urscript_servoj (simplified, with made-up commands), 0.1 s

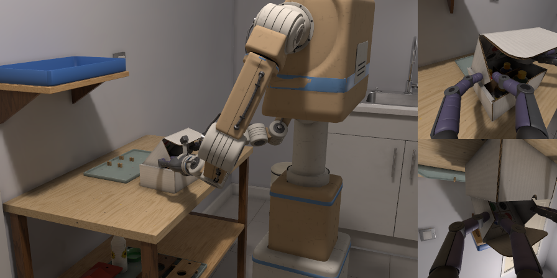R joints 29 26 -102 79 54 -11 -42, 443 -91 113, 86 48 -18, -49 87 0, 0, tips 0 -3 144, 0 10 147. L joints 18 26 -77 80 36 0 127, 445 80 112, 83 -53 -17, -54 -84 0, 16, tips 0 17 146, 0 -16 146. Torso joints 649. Base. Camera -294 1259 574, 43 -86 -27, -89 -45 0
right: servoj([0.5107, 0.4507, -1.7843, 1.3709, 0.9477, -0.1970, -0.7297])
right: rq_move(255)
right: set_thumb([0.000, -0.003, 0.144])
right: set_index([0.000, 0.010, 0.147])
left: servoj([0.3055, 0.4508, -1.3499, 1.4035, 0.6200, -0.0072, 2.2097])
left: rq_move(222)
left: set_thumb([0.000, 0.017, 0.146])
left: set_index([0.000, -0.016, 0.146])
set_torso([0.649])
set_base([0.000, 0.000, 0.0000])

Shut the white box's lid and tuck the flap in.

right: servoj([0.5138, 0.4498, -1.7858, 1.3684, 0.9376, -0.1956, -0.7247])
right: set_thumb([0.000, 0.009, 0.138])
right: set_index([0.000, -0.023, 0.125])
left: servoj([0.2870, 0.4666, -1.3542, 1.4393, 0.6319, -0.0183, 2.1891])
